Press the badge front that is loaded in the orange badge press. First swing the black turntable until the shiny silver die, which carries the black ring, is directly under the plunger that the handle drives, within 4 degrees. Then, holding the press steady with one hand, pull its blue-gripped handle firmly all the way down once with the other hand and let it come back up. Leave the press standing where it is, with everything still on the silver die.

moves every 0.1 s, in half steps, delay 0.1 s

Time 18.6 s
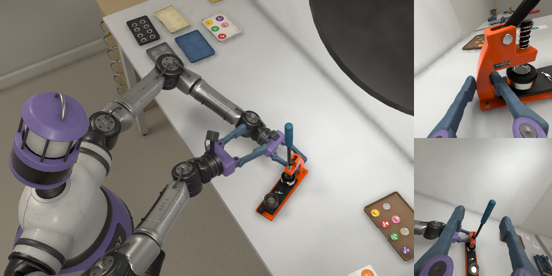C553 R525777450583512555555503417071e444753350 L562849478575529440437501422028e457808552

R509528484499512513500 L477506475497506503500
R504514493 L486506483
R501506498499502502500
hold
hold
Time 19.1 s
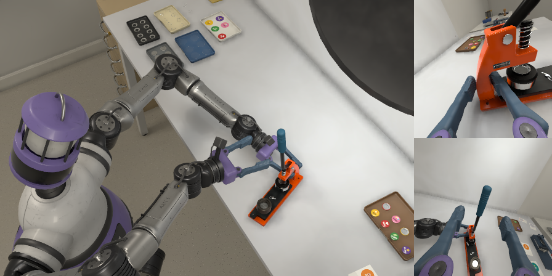C553 R526781448585517550550505414071e443752351 L560849476574529439436501423028e456808552

R510500506500500500497
R522502514500500500492
R535504520
R546504527502500501492
R547504528
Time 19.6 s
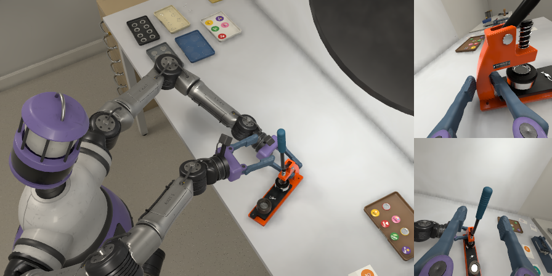C553 R532782452585517550550506414059e446755358 L560849476574529439436501423028e456808552

R544506525500500500493
R541506523
R538506523500500500495
R532506518
R524504512
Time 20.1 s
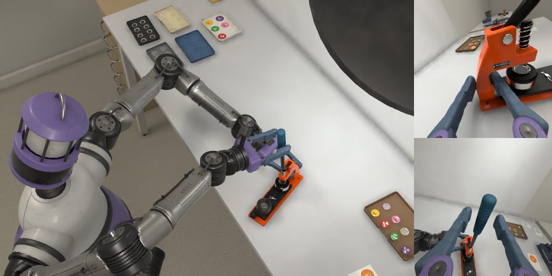C553 R544783459584518551550506414045e448760371 L560849476574529439436501423028e456808552

R512502505
hold
R500500500
R500500500500500500460
R500500500500500500460
R501500498500500500460
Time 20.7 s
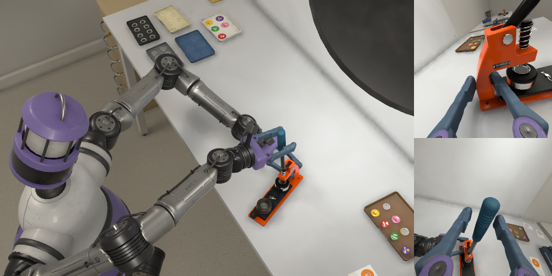C553 R546784460584518551550506414045e448761372 L560849476574529439436501423028e456808552

R501500498500500500460
R500500500
hold
R500502497501500498500
R492506488507500495500
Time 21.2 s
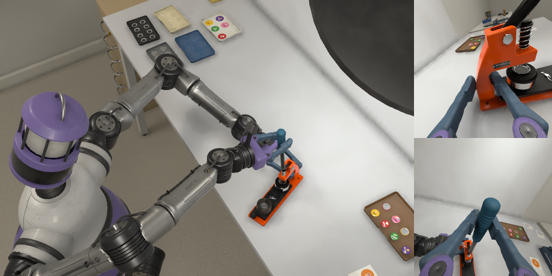C553 R546784460584518551550506414014e448762372 L560849476574529439436501423028e456808552

R483510477514500491500
R474518466520500483500
R469524460525500480500
R467528458527500478500 L494506492499502502500
R469532460527500478500
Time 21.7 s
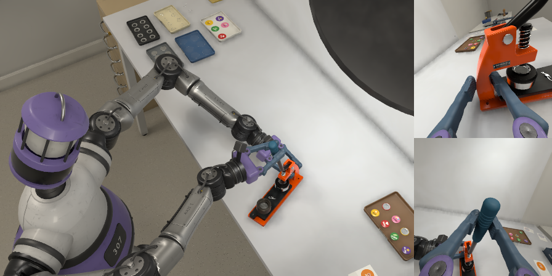C553 R539787452586495551552514415014e456782351 L560849476574529439436501423028e456809552

R470536461528500480500
R472540462528500480500
R474544466528500480500
R477546469528500480500
R480548472527500481500
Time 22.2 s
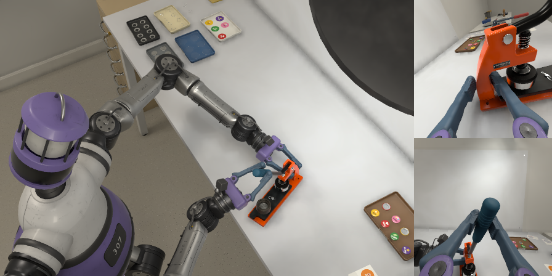C553 R531797441580462546556524421015e456811342 L560849476574529439436501423028e456809552

R481548476524500481500
R486542483520500486500
R492534488516500490500
R492532491512500492500
R494532492512500492500
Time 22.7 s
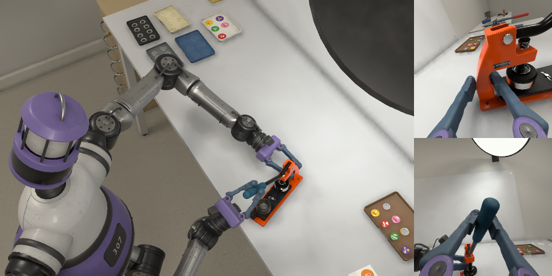C553 R526807435572441536561530427015e453825344 L560849475574529439436501423028e456809552

R495532493512500492500
R494534492511500494500
R495536493506500500500
hold
R495536493499498504500
